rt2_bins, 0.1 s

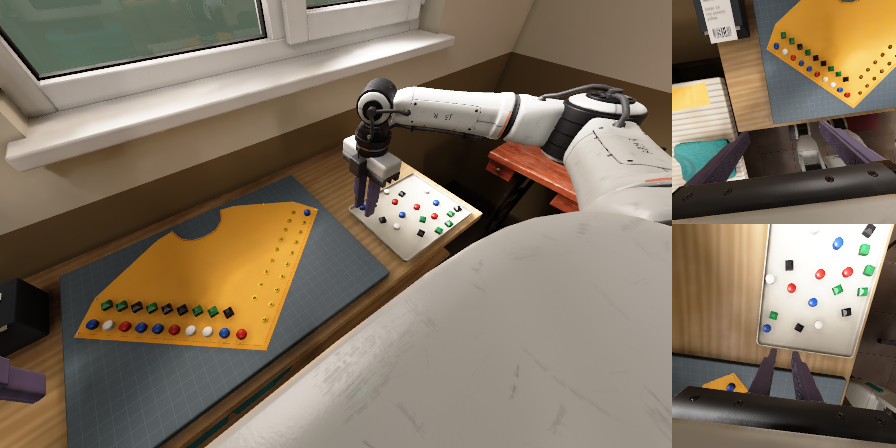R 446 -375 870, 1 0 -100, -100 0 -1, 28. L 340 230 1041, 0 0 -100, 0 -100 0, 128. Base. Camera 132 -47 1323, 52 -39 -76, -60 -80 0

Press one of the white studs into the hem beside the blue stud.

0 116 117 125 128 128 128 200 128 128 128 128 128 128 0 128 128 128
